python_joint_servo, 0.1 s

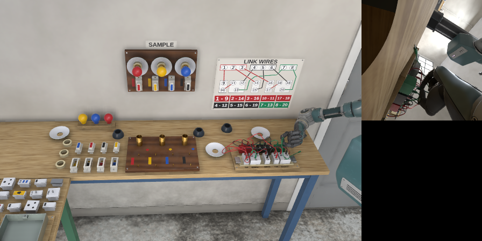R joints 65 48 -104 69 -7 83 -25, 474 -98 918, 28 94 -18, -95 30 10, 0, tips 15 40 107, 19 53 110, 7 46 62, -10 43 56, -22 42 50. Torso joints 753. Base. Camera -211 902 1916, 66 -42 -63, -51 -86 3
arm.servo_j([1.137, 0.829, -1.813, 1.210, -0.115, 1.449, -0.431])
arm.gripper.move(0.000)
arm.move_thumb(0.015, 0.040, 0.107)
arm.move_index(0.019, 0.053, 0.110)
arm.move_middle(0.007, 0.046, 0.062)
arm.move_ring(-0.010, 0.043, 0.056)
arm.move_little(-0.022, 0.042, 0.050)
torso.move(0.753)
base.move(0.000, 0.000, 0.000)

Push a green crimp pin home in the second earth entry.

arm.servo_j([1.126, 0.822, -1.815, 1.195, -0.117, 1.452, -0.438])
arm.move_thumb(0.023, 0.067, 0.084)
arm.move_index(0.026, 0.026, 0.084)
arm.move_little(-0.022, 0.042, 0.051)
